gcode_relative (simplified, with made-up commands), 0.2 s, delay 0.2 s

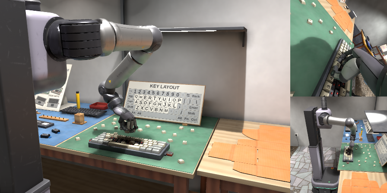R 381 -127 42, 0 1 -100, -16 -99 -1, 6, tips 15 25 91, 15 50 92, 5 37 56, -9 35 50. Base. Camera -497 -587 421, 89 39 -22, 40 -92 -1

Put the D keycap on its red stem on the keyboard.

G91 G1 X-11.1 Y8.0 Z-2.8 A-0.1 B-0.1 C2.3 S0.0
